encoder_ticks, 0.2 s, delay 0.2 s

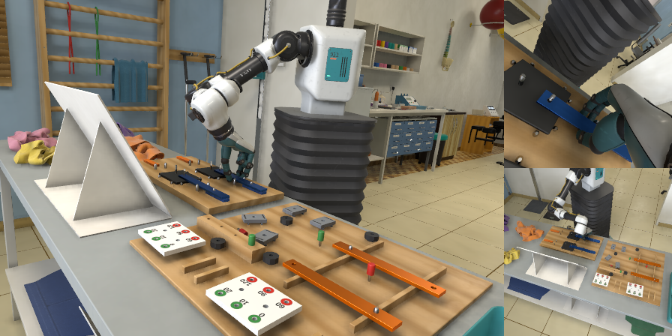R joints 4 55 106 94 -107 -97, 315 -369 37, 3 2 -100, -50 87 0, 19, tips 15 28 124, 24 62 126, 6 62 125, -10 43 56, -22 42 51. Torso joints 332. Base. Camera 1314 -513 315, -95 18 -24, 17 98 7
2098,2669,3256,3115,828,939,19,15,28,124,24,62,126,6,62,125,-10,43,56,-22,42,51,332,0,0,2048

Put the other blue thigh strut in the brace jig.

2099,2669,3255,3115,826,940,35,15,20,124,24,73,125,6,71,125,-10,43,59,-21,40,54,332,0,0,2048
